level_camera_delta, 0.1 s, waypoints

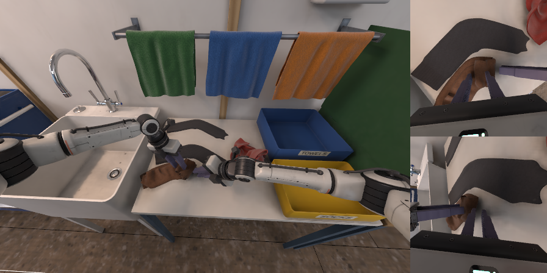R -32 555 322, -60 71 37, 65 70 -29, 18. L -119 543 351, 28 96 1, 90 -26 -35, 40. Base. Head 0 45. Camera 1360, 0 71 71, 100 0 0

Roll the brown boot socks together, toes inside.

R501500500500500501500 L500490500500500499500 B500500500 E501500
